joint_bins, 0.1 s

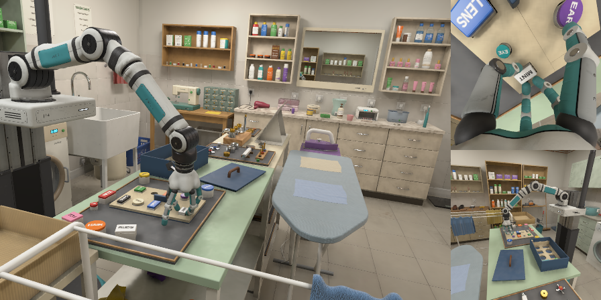R joints 6 66 69 10 48 -15, 703 -33 38, -3 14 -99, 100 3 -3, 28, tips 0 -24 147, 89 -29 145, 12 18 146, -12 18 146, -89 -29 145. Torso joints 835. Base. Camera 1086 -906 519, -27 92 -27, 95 30 7

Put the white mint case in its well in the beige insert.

127 122 131 126 130 134 71 128 127 129 133 126 125 129 129 129 127 129 129 123 126 125 128 128 128 128
